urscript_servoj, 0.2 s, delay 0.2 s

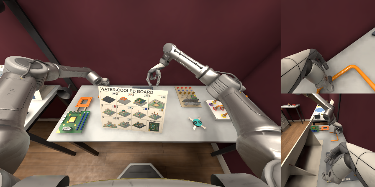R joints 65 37 -45 80 102 -90 -4, 638 -98 1011, -56 -2 -83, 34 90 -26, 30, tips 15 27 135, 26 74 136, 6 74 135, -11 43 71. L joints 80 49 -114 59 -93 20 -139, 778 305 835, 1 0 -100, -100 1 -1, 12, tips 17 -31 122, 18 -71 123, 7 -47 80, -11 -44 71. Torso joints 759. Base. Camera 137 0 1456, 68 -1 -74, -1 -100 0
servoj([1.1348, 0.6486, -0.7893, 1.3882, 1.7836, -1.5715, -0.0728]) # right
rq_move(181) # right
set_thumb([0.015, 0.027, 0.135]) # right
set_index([0.026, 0.074, 0.136]) # right
set_middle([0.006, 0.074, 0.135]) # right
set_ring([-0.011, 0.043, 0.071]) # right
servoj([1.3982, 0.8549, -1.9846, 1.0328, -1.6203, 0.3542, -2.4253]) # left
rq_move(226) # left
set_thumb([0.017, -0.031, 0.122]) # left
set_index([0.018, -0.071, 0.123]) # left
set_middle([0.007, -0.047, 0.080]) # left
set_ring([-0.011, -0.044, 0.071]) # left
set_torso([0.759])
set_base([0.000, 0.000, 0.0000])

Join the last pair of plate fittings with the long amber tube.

servoj([1.1339, 0.6484, -0.7896, 1.3879, 1.7830, -1.5707, -0.0736]) # right
servoj([1.3755, 0.8264, -2.0124, 1.0163, -1.6592, 0.3212, -2.3681]) # left
set_thumb([0.017, -0.032, 0.122]) # left
set_index([0.019, -0.072, 0.123]) # left
set_base([0.000, 0.000, -0.0003])
